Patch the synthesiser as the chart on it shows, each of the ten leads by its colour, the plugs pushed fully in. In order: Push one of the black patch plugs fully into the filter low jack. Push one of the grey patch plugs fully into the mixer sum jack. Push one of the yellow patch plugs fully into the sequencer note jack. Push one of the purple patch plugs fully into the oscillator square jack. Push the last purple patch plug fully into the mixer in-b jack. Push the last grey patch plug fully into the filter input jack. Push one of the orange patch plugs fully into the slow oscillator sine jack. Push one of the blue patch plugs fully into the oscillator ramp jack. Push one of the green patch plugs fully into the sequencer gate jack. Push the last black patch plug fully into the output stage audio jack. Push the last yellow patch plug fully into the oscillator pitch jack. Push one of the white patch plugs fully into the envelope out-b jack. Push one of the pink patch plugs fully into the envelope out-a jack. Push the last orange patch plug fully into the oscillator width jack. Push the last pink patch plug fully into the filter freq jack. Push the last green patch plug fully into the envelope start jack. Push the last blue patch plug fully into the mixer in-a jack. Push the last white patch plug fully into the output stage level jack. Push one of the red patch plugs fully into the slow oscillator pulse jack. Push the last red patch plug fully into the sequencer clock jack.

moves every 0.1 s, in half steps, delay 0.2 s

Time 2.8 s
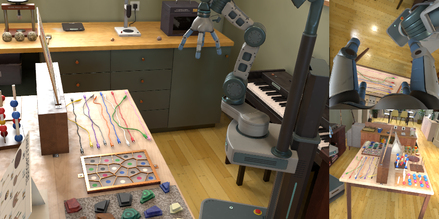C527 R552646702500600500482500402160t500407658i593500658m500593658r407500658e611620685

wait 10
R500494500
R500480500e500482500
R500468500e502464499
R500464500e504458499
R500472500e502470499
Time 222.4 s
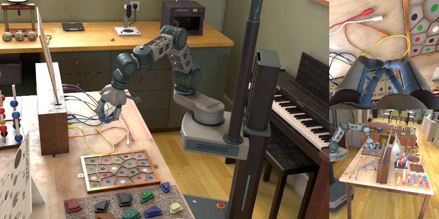C527 R450698614467594502428477434005t500487654i511500653m500511653r488500652e518622663

R447500591503534509500e484512510
R444508587503534509500
R439518587505534509500
R435526580505532507500
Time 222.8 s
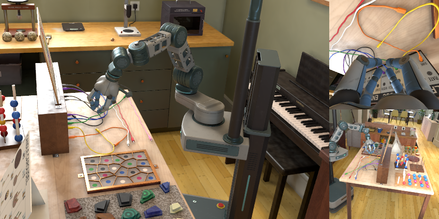C527 R439696634463592513415472454021t500479658i520500657m500520657r480500658e517622668

R432532572505532507500
R433534574505532509500
R432538572505530509500
R433540568505526507500
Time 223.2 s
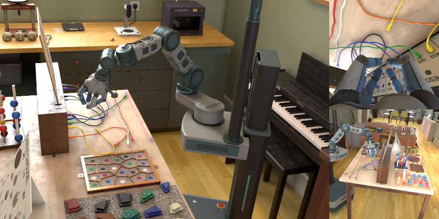C527 R426701652463589525408469476022t500479658i520500657m500520657r479500658e509627668

R447534554504518505500
R464528536503510503500
R481518519
R490510508
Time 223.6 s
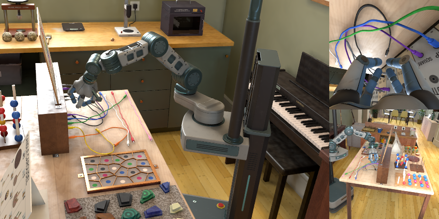C527 R412709667465587534407465492022t500479658i521500657m500521657r479500658e497633667

R497506503
hold
R500500500
R500500500
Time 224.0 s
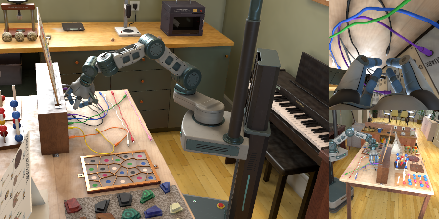C527 R410712670465586536407465493022t500479658i521500657m500521657r479500658e494635667

R500500500500502500500
hold
hold
R492514503489502510500e515512524
R488532502479506518500e524512538
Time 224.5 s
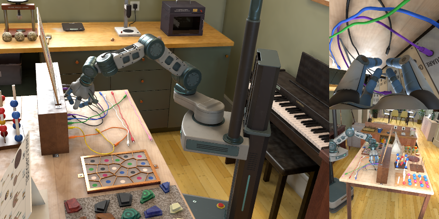C527 R410712670465586536407465494022t500479658i521500657m500521657r479500658e494636667

R491546503479506518500e521514535
R490550497484504514500
R495536498
R499522503
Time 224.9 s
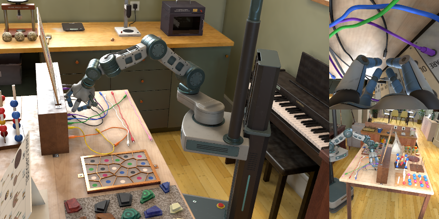C527 R408718670458586528410456501022t500479658i521500657m500521657r479500658e497638672

R499512498
R500506500
R505502502501504497500
R510500503502508495500
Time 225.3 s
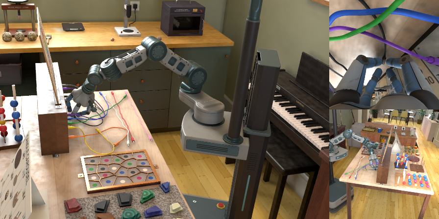C527 R407724669455586525412453504022t500479658i521500657m500521657r479500658e497640673

R515500501506512492500
R519500506509516488500
R522502509510518486500
R524504509512520485500
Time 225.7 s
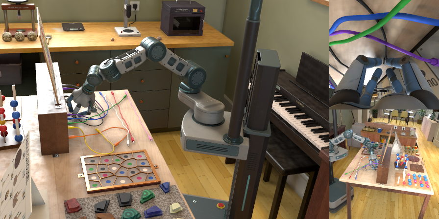C527 R409724670459587529411456507022t500479658i521500657m500521657r479500658e496640671

R522504507511518488500
R514504504507514489500
hold
R500502500i502500501
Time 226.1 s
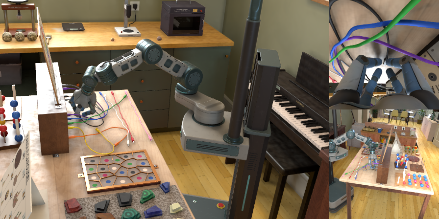C527 R414724672472587540409463517022t500479658i520500657m500521657r479500658e492642665

R497502499502500499500
Ri503500501
R497502499
hold
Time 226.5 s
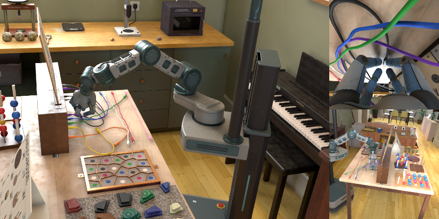C527 R414724672476588542408465519022t500479658i520500657m500521657r479500658e490642664

hold
R498502501500504500500
R497500499500506500500i502500501
R497500497500506500500
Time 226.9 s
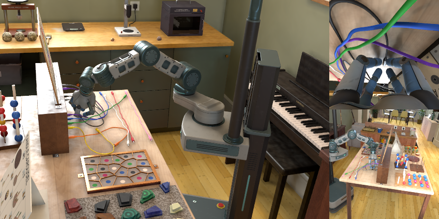C527 R414724672476587542408466519022t500479658i521500657m500521657r479500658e489643663

R497500497500504500500i500500501
Ri499500500
R498500501500502500500
Ri499500499
